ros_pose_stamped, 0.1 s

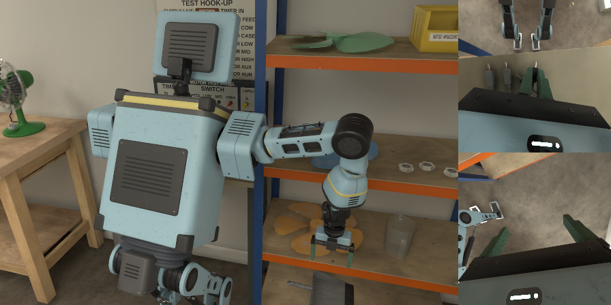R 104 -545 713, 0 -1 -100, 0 -100 1, 110. L 367 -3 841, -46 11 -88, 22 98 1, 11. Base. Camera -915 -597 1611, 83 34 -44, 37 -93 -3
right_pose: {position: {x: 0.1035, y: -0.5454, z: 0.7130}, orientation: {x: 1.000, y: 0.002, z: -0.002, w: 0.006}}
right_gripper: {position: 0.1100}
left_pose: {position: {x: 0.3669, y: -0.0028, z: 0.8405}, orientation: {x: -0.105, y: -0.964, z: -0.030, w: 0.244}}
left_gripper: {position: 0.0106}
base: {forward: 0.0000, left: 0.0000, turn_left: 0.000}

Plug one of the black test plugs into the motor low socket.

left_pose: {position: {x: 0.3669, y: -0.0027, z: 0.8655}, orientation: {x: -0.096, y: -0.965, z: -0.027, w: 0.244}}
left_gripper: {position: 0.0000}
base: {forward: 0.0002, left: 0.0000, turn_left: 0.000}
